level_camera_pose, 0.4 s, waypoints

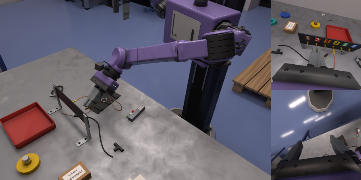R -71 341 1001, 0 100 0, 49 0 -87, 94. L -174 528 573, -59 60 -55, -68 0 73, 4. Base. Camera 623, 0 63 78, 100 1 0
R482585500500600500549500413094 L457632393441560445432500573004 B500500500

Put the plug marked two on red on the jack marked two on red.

L454633391441560445432500573000
